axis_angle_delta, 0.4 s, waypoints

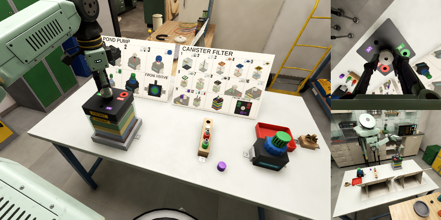R 678 207 240, 0 1 -100, 86 51 0, 35. Base. Head 0 44. Camera 239 0 559, 72 0 -69, 0 -100 0

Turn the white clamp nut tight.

position: 0.0 0.0 0.0; rotation: 0.00 0.00 -1.00 48.2; gripper: 0.0
base: 0.0 0.0 0.0
